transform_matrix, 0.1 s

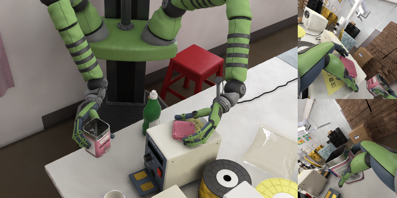R 766 -47 883, 78 51 -36, 58 -81 11, 81, tips 14 -8 144, 23 87 144, 6 88 144. L 768 237 962, 18 -91 -37, -98 -17 -8, 106, tips 16 17 144, 23 -103 144, 6 -103 144. Camera 1583 83 1795, -75 3 -66, -1 100 5
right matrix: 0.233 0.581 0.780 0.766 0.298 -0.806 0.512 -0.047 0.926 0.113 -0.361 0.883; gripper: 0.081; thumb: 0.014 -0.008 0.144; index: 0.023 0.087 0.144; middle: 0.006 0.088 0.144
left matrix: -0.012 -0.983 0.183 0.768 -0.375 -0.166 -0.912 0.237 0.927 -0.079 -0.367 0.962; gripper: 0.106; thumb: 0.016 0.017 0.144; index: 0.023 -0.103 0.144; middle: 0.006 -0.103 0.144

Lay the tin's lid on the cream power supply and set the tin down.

right matrix: 0.264 0.483 0.835 0.779 0.272 -0.868 0.417 -0.077 0.926 0.117 -0.360 0.833; gripper: 0.065; thumb: 0.016 0.011 0.148; index: 0.022 0.068 0.142; middle: 0.006 0.078 0.143
left matrix: -0.012 -0.983 0.183 0.769 -0.375 -0.165 -0.912 0.240 0.927 -0.080 -0.367 0.973; gripper: 0.118; thumb: 0.015 0.029 0.140; index: 0.023 -0.107 0.144; middle: 0.006 -0.107 0.144
